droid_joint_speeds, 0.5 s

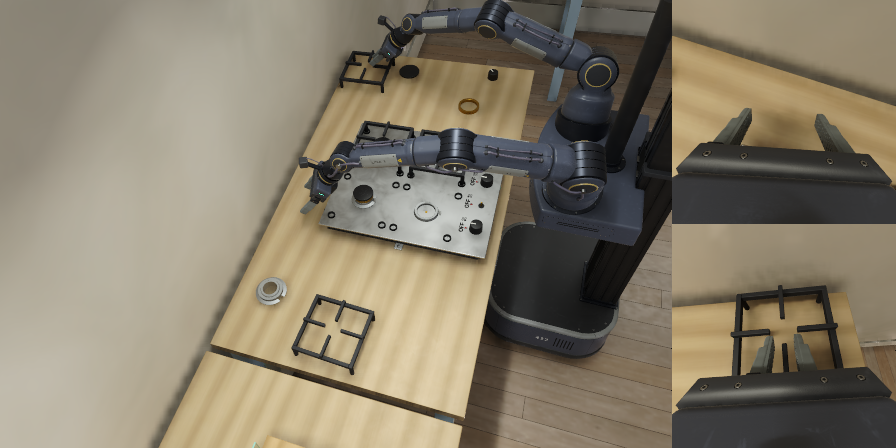R joints -2 70 -43 43 51 31 -43, 806 -324 902, 68 2 -73, 3 -100 0, 26. L joints 12 68 6 36 -37 38 18, 799 362 906, 58 16 -80, 26 -97 0, 87. Torso joints 520. Base. Camera 201 1274 2180, 30 -53 -80, -93 -35 -12

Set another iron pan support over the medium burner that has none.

[0.03, 0.05, 0.04, -0.01, 0.02, -0.05, -0.04, 0.76, 0.00, 0.00, 0.00, 0.00, 0.00, 0.00, 0.00, 0.21, -0.003, 0.000, 0.000, 0.000]
